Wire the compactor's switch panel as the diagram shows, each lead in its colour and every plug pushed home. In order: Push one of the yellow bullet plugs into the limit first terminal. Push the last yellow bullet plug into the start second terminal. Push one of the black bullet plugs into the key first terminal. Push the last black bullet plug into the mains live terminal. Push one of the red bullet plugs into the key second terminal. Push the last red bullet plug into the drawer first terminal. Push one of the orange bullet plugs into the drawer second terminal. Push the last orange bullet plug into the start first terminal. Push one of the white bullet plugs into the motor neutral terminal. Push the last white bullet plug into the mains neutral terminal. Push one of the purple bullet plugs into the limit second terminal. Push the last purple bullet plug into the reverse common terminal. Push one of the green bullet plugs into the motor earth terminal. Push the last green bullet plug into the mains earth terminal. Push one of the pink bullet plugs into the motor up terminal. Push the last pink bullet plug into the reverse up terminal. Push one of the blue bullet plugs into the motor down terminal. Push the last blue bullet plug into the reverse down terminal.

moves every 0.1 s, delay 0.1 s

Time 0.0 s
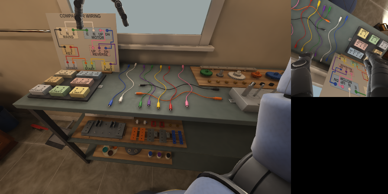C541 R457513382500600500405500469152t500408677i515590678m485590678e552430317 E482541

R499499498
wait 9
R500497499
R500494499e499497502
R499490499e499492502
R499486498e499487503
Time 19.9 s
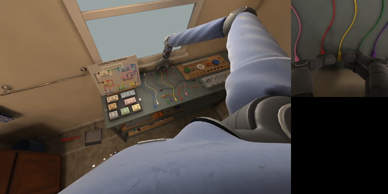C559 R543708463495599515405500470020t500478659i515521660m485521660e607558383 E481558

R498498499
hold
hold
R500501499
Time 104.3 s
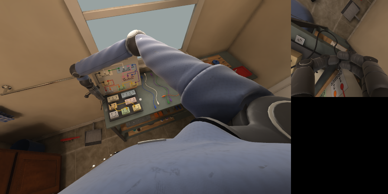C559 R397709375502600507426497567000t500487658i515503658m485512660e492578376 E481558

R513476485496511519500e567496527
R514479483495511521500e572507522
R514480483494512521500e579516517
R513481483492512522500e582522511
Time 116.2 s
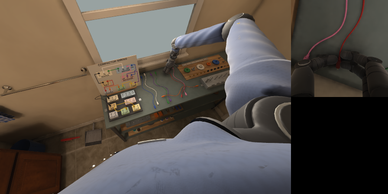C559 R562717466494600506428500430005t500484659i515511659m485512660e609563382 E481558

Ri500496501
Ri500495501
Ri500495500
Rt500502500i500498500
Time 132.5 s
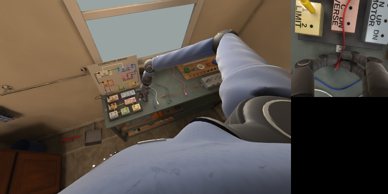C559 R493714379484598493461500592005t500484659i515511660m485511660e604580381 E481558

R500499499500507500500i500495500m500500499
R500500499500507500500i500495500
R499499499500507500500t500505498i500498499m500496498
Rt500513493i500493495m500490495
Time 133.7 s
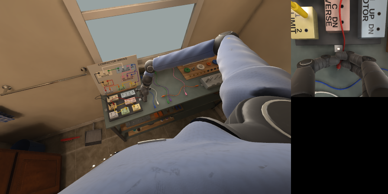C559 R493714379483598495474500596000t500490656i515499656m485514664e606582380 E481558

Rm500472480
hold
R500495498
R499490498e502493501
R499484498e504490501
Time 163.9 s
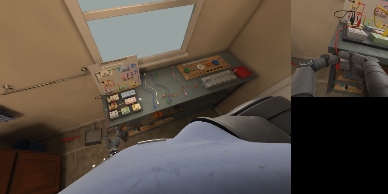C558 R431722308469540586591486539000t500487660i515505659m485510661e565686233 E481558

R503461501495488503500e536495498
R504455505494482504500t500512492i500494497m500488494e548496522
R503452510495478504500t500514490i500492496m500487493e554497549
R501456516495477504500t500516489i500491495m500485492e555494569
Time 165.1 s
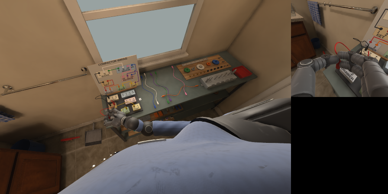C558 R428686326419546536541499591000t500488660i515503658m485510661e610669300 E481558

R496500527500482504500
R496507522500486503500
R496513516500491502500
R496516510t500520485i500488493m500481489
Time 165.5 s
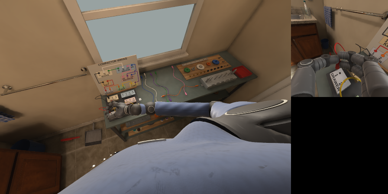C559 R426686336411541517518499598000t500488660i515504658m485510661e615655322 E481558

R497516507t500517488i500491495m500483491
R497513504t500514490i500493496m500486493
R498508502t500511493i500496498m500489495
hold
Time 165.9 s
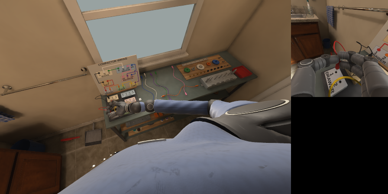C559 R425693340410541514515500599000t500488660i515504658m485510661e614655323 E481558

R499500499i500495497
hold
hold
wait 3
R500498498
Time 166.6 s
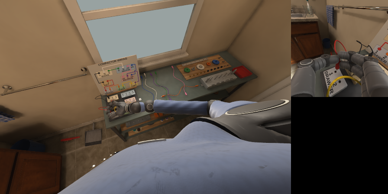C559 R425694340410541514515500599000t500488660i515504659m485510661e613656323 E481558

hold
hold
hold
R498505497
R497510496
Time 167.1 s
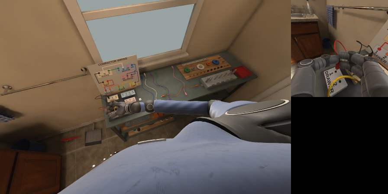C559 R425694340410541514515500599000t500488660i515504659m485510661e614655323 E481558

R497509496
R498507498e499499501
R498505499
R498505499
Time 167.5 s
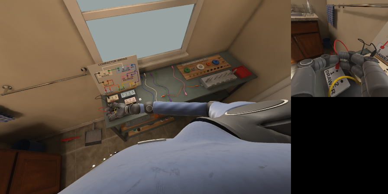C559 R424698339410541514515500599000t500488660i515504659m485510661e612657322 E481558

R499505498
R502506497t500514491i500493495m500487493
R506507495t500515490i500491494m500485492
R511509492
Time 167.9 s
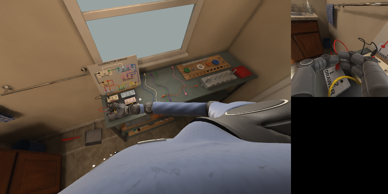C559 R424699339410540514515500599000t500489659i515504659m485510661e612657322 E481558

R514512491
R514515492t500515490m500483491
R512516493t500516489i500491494m500482489
R508513495i500490494m500481488
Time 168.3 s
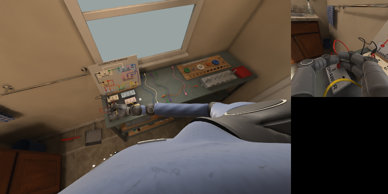C558 R427700338409539514515499599000t500489659i515504659m485512664e615657320 E481558

Rt500516489m500480487
hold
Rt500517488i500489493m500479486
R505512496i500490493m500480487
R502507497t500508493i500498497m500488491
R500502498t500494499i500511500m500502495
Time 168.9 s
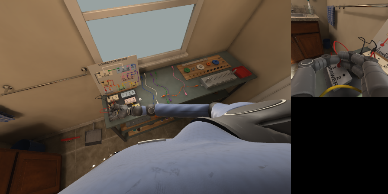C558 R427700338409538514515499599000t500490659i515504659m485513664e616657319 E481558

Rt500486500i500519501m500511496
R501501498t500484502i500520503m500512497
Rt500484503i500512502
Rt500494500m500504500
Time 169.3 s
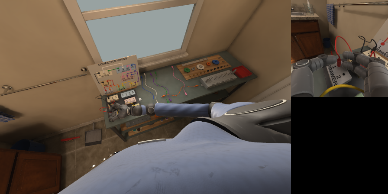C559 R428701337410540514515500599019t500479658i515520659m485521660e615657319 E481558

Rt500500499i500501500
hold
Rt500502500
R500498499
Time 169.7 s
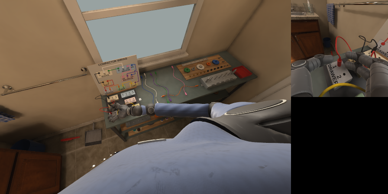C559 R428701337410541514515500599028t500474659i515524660m485525660e615657319 E481558

R502496498
R505491498
R509482498
R512472497e516485509
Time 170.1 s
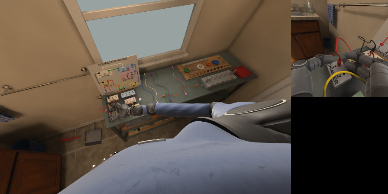C559 R429698337410541514515500599028t500474659i515524660m485525660e617656319 E481558

R515463498
R519460500500499499500
R525464504501499496500
R533472509501499494500
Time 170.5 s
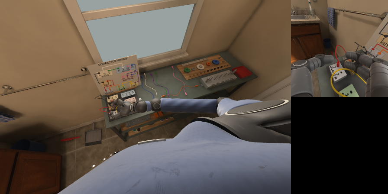C559 R437683337410542513515499599028t500474659i515524660m485525660e624649323 E481558

R542482515501498492500e534456520
R548491519501498490500e537450519
R552494521502498488500e537448515
R553495521502498488500e535449511
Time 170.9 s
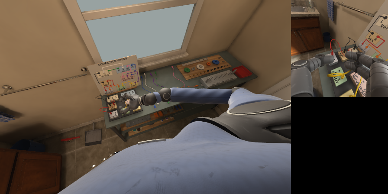C559 R456676344416553513512496599027t500474659i515524660m485525660e637632330 E481558

R553496521501498488500e534449509
R553497520501497488500e531450506
R553497521501497488500
R553496522501498488500
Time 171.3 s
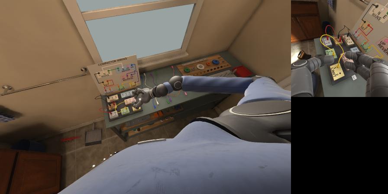C559 R479675353425566512508491599028t500474659i515524660m485525660e651611334 E481558

R554496522501498487500
R553496521500497487500
R554496522500497488500
R554496522501497488500
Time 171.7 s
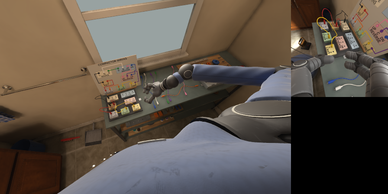C559 R502674362437577510503489599028t500474659i515524660m485525660e661594333 E481558

R554496521501497487500
R553497522500497487500e513469495
R552500521500497488500
R552502521500498489500
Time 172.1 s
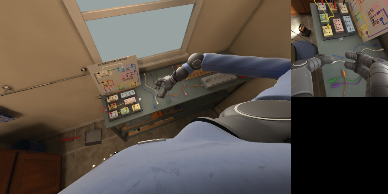C559 R525673372451586509497488599028t500474659i515524660m485525660e667580330 E481558

R553505521500498489500
R552508521500497490500
R552509521500497490500
R552510520500498490500
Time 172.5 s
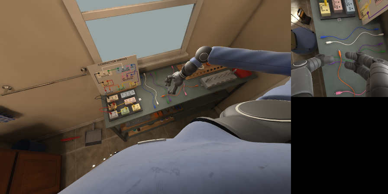C559 R548676381463593507491489599027t500474659i515524660m485525660e672571325 E481558

R551510520500498490500
R551510520500498490500
R552510520500497490500
R551510520500497490500
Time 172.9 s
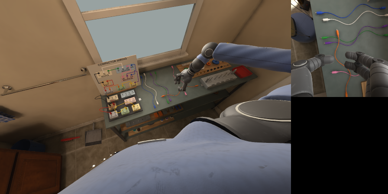C559 R572681391476597506486490599028t500474659i515524660m485525660e674567322 E481558

R550509520500498490500
R551509520499498490500
R552510520499497490500e498499504
R552510520500497490500
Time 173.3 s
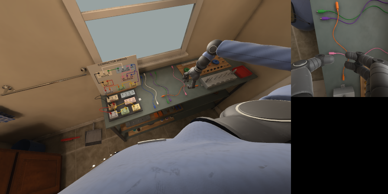C559 R594686400489599504481494598028t500474659i515524660m485525660e675566322 E481558

R551510521500498490500
R550511519499498490500
R544513518500498491500
R536518515500498492500
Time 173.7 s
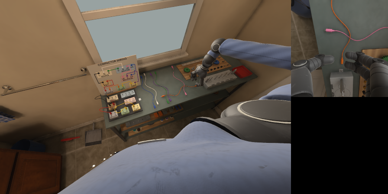C559 R617692409501600502477498597028t500474659i515524660m485525660e674567323 E481558

R525524510500498494500
R514529505
R505530501
R501527499
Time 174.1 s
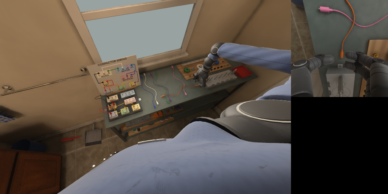C559 R626701413507600502475500597028t500474659i515524660m485525660e671572326 E481558

R499519499501500499500
R498511499
hold
R500500498
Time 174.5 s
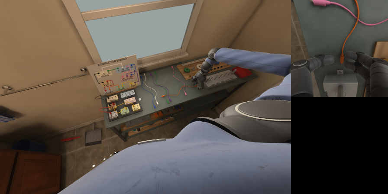C559 R627711413508600502475500597027t500474659i515524660m485525660e669576327 E481558

hold
hold
R499498499
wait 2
R499497499
hold
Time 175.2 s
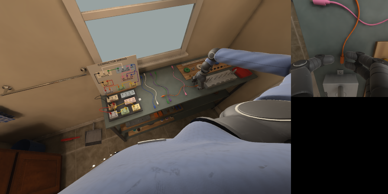C559 R627711413508600502475500597028t500474659i515524660m485525660e670576327 E481558

R499498499
hold
Rt500501500i500498500m500499500
R499501502t500505500i500495500m500495500
R497506507i500495500
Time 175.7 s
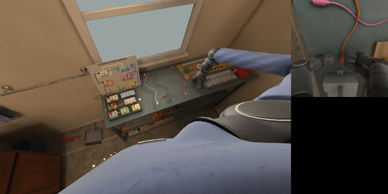C559 R627711413508600502475500597027t500475659i515524660m485524660e669576327 E481558

R497506507500499500500t500504500i500495500m500495500
Rt500503500i500495500m500495500
R499503499t500503500i500495500m500495500
R499508498t500503500i500495500m500495500
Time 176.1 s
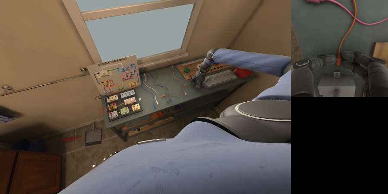C559 R626714415508600502474500597015t500480659i515517660m485518660e668579329 E481558

R499508498t500504500i500495500m500495500
Rt500504500i500495500m500495500
R500499499t500504500i500495500m500495501
Rt500499500i500495500m500501501
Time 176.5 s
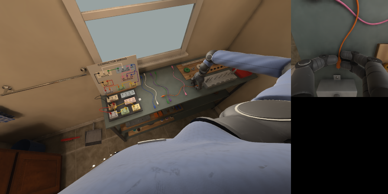C559 R626717415508600502474500597005t500484659i515511660m485512660e667580329 E481558

Rt500502498i500498499m500498499
Rt500504497i500498498m500496498
R499499499
Ri500499499
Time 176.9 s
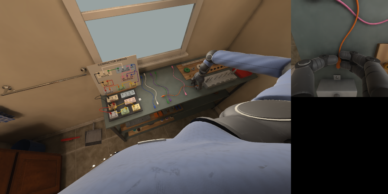C559 R626717415508600502474500597003t500485658i515508659m485512660e667580329 E481558

Rt500504498
Rt500505498i500499499
Ri500498499m500495498
Rt500506497
hold
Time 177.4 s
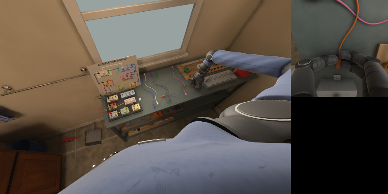C559 R626717415508600502474500597002t500485659i515508659m485512660e667580329 E481558

Rt500507497i500497499m500494498
Rt500507496m500493497
R499496499t500508496i500496498
R499492499
R499484499t500509495i500496498m500492496
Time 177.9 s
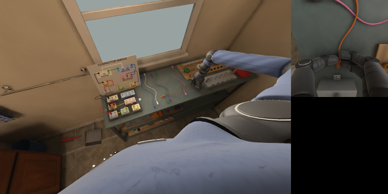C559 R626716415508600502474500597002t500485659i515507659m485512660e667580329 E481558

R498477498i500495498m500491496
R492469497500500501500t500510494i500495497m500490495e504487499
R485462495499500502500i500495497
R478456494499500503500t500511494i500495497m500489495
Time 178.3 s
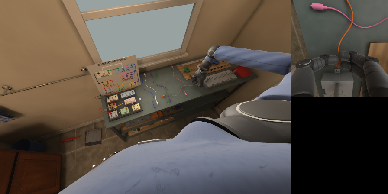C559 R623705415507600503474499597001t500486659i515506659m485513661e669575328 E481558

R471453493498500505500i500494497
R467450492498499506500t500512493m500488494
R466450492498499505500t500512492i500493496
R466450492497499505500t500513492m500487494
